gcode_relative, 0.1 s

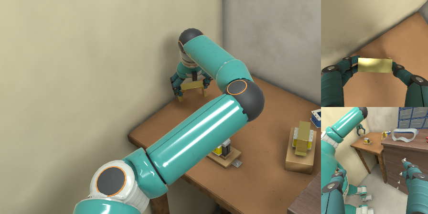R 365 -101 216, 5 89 -45, 97 -14 -18, 126, tips 0 -75 146, 12 74 147, -12 74 147. L 269 737 66, -3 32 -95, 99 13 1, 64, tips 0 42 145, 12 -39 147, -12 -39 146. Base. Camera 239 -332 945, -5 75 -66, 99 -2 -10

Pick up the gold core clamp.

T2 G91 G1 X0.2 Y-3.2 Z7.4 A0.0 B0.0 C-0.5 S49.1
